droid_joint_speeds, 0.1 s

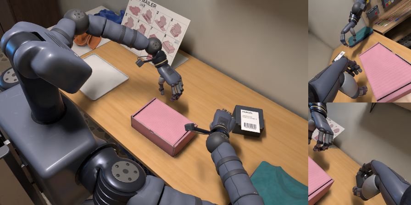R joints 68 64 -87 117 16 -32 73, 575 -183 925, 39 26 -88, 84 29 46, 36, tips 15 21 124, 21 73 125, 4 73 125, -12 74 122, -27 76 109. L joints 99 28 -120 77 -31 45 113, 567 59 907, -6 -9 -99, -6 99 -8, 43, tips 15 -17 124, 21 -74 125, 4 -75 125, -12 -74 121, -27 -70 109. Torso joints 667. Base. Camera -92 -463 1752, 51 46 -73, 70 -71 4

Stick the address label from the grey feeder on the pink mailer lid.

[-0.75, 0.09, 0.73, -0.68, -0.91, 1.21, 0.42, 0.60, 0.000, 0.000, 0.000, 0.000, 0.000, 0.000, 0.000, 0.000, 0.000, 0.000, 0.000, 0.000, 0.000, 0.000, 0.000, 0.00, 0.00, 0.00, 0.00, 0.00, 0.00, 0.00, 0.63, 0.000, -0.022, 0.000, 0.000, 0.016, 0.000, 0.000, 0.010, 0.000, 0.000, 0.016, 0.000, 0.000, 0.019, 0.000, 0.000, 0.000, 0.000, 0.00]
